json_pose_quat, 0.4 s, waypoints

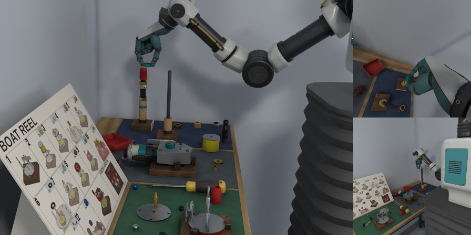R 591 -388 1059, 1 0 -100, 92 -39 1, 12, tips 14 28 124, 15 65 125, 7 45 63, -10 43 56, -22 42 51. Base. Camera 556 1045 1334, -5 -95 -31, -100 3 4
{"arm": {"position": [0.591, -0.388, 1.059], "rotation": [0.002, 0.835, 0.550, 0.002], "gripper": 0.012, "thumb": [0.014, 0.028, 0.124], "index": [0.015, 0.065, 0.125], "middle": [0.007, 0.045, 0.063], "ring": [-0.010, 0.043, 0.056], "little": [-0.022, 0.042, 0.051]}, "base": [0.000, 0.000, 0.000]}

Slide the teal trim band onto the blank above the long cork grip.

{"arm": {"position": [0.526, -0.369, 1.071], "rotation": [0.001, 0.742, 0.671, 0.000], "gripper": 0.000, "thumb": [0.016, 0.038, 0.122], "index": [0.017, 0.056, 0.122], "middle": [0.007, 0.044, 0.063], "ring": [-0.011, 0.043, 0.056], "little": [-0.022, 0.042, 0.050]}}
